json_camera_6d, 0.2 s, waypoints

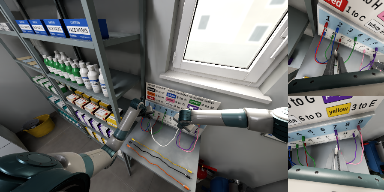R 285 239 747, 21 48 85, 68 56 -48, 12. L 55 185 828, 38 49 78, 92 -26 -29, 13. Base. Camera 1672, 0 -79 -62
{"right": {"position": [0.285, 0.239, 0.747], "rotation": [0.706, -0.677, 0.208, 0.676, 0.556, -0.484], "gripper": 0.012}, "left": {"position": [0.055, 0.185, 0.828], "rotation": [-0.058, -0.830, 0.554, 0.921, -0.258, -0.291], "gripper": 0.013}, "base": [0.000, 0.000, 0.000]}

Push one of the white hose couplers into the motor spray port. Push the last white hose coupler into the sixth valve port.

{"right": {"position": [0.275, 0.201, 0.780], "rotation": [0.545, -0.779, 0.309, 0.812, 0.400, -0.426], "gripper": 0.000}, "left": {"position": [0.105, 0.152, 0.853], "rotation": [0.184, -0.848, 0.498, 0.865, -0.100, -0.491], "gripper": 0.000}, "base": [0.000, 0.000, 0.000]}
